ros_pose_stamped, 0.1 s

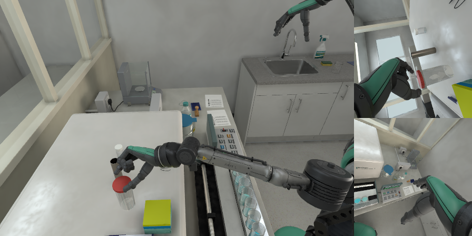R 429 25 1668, 0 0 -100, 100 0 0, 96, tips 15 -12 123, 21 106 124, 4 106 125, -13 107 122, -28 104 102. L 533 779 1420, 20 83 -52, -98 21 -4, 34, tips 15 -13 125, 15 -80 126, 6 -44 74, -10 -40 66, -21 -39 60. Camera 118 945 1930, 59 -56 -59, -71 -71 -4
right_pose: {position: {x: 0.4292, y: 0.0250, z: 1.6676}, orientation: {x: 0.707, y: 0.708, z: 0.001, w: 0.000}}
right_gripper: {position: 0.0960}
right_thumb: {thumb_x: 0.0149, thumb_y: -0.0120, thumb_z: 0.1231}
right_index: {index_x: 0.0211, index_y: 0.1056, index_z: 0.1242}
right_middle: {middle_x: 0.0039, middle_y: 0.1063, middle_z: 0.1253}
right_ring: {ring_x: -0.0126, ring_y: 0.1067, ring_z: 0.1216}
right_little: {little_x: -0.0282, little_y: 0.1044, little_z: 0.1022}
left_pose: {position: {x: 0.5328, y: 0.7794, z: 1.4197}, orientation: {x: -0.556, y: 0.673, z: 0.294, w: 0.389}}
left_gripper: {position: 0.0341}
left_thumb: {thumb_x: 0.0148, thumb_y: -0.0127, thumb_z: 0.1247}
left_index: {index_x: 0.0147, index_y: -0.0800, index_z: 0.1257}
left_middle: {middle_x: 0.0061, middle_y: -0.0437, middle_z: 0.0740}
left_ring: {ring_x: -0.0098, ring_y: -0.0403, ring_z: 0.0657}
left_little: {little_x: -0.0212, little_y: -0.0390, little_z: 0.0597}

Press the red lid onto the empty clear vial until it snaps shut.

right_pose: {position: {x: 0.4297, y: 0.0248, z: 1.6675}, orientation: {x: 0.707, y: 0.707, z: 0.002, w: 0.000}}
left_pose: {position: {x: 0.5327, y: 0.7795, z: 1.4220}, orientation: {x: -0.552, y: 0.681, z: 0.302, w: 0.375}}
left_gripper: {position: 0.0212}
left_thumb: {thumb_x: 0.0148, thumb_y: -0.0228, thumb_z: 0.1247}
left_index: {index_x: 0.0147, index_y: -0.0706, index_z: 0.1257}
left_middle: {middle_x: 0.0061, middle_y: -0.0438, middle_z: 0.0737}
left_ring: {ring_x: -0.0099, ring_y: -0.0402, ring_z: 0.0661}
left_little: {little_x: -0.0213, little_y: -0.0391, little_z: 0.0593}
